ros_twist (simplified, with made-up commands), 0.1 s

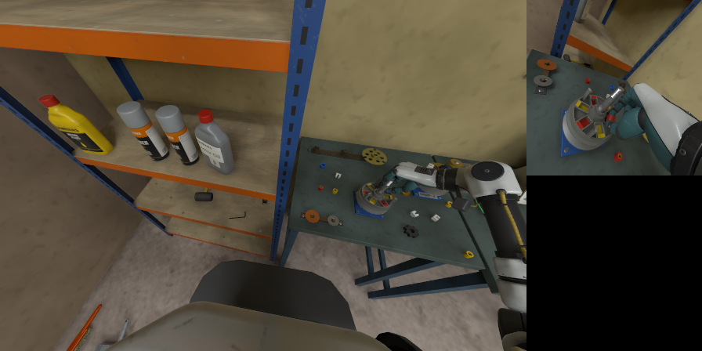R 480 -352 97, 12 26 -96, 57 77 28, 4, tips 15 31 124, 16 55 125, 7 45 63, -10 43 56, -22 42 50. Base. Head 9 51. Camera 80 6 604, 60 10 -79, 15 -99 -1

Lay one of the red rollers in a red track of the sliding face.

twist: {linear: {x: 0.010, y: 0.008, z: -0.013}, angular: {x: -0.52, y: 0.32, z: -0.02}}
gripper: {position: 0.000}
thumb: {thumb_x: 0.000, thumb_y: 0.000, thumb_z: 0.000}
index: {index_x: 0.000, index_y: 0.000, index_z: 0.000}
middle: {middle_x: 0.000, middle_y: 0.000, middle_z: 0.000}
ring: {ring_x: 0.000, ring_y: 0.000, ring_z: 0.000}
little: {little_x: 0.000, little_y: 0.000, little_z: 0.000}
cmd_vel: {linear: {x: 0.000, y: 0.000}, angular: {z: 0.00}}
head: {pan: 0.00, tilt: 0.00}
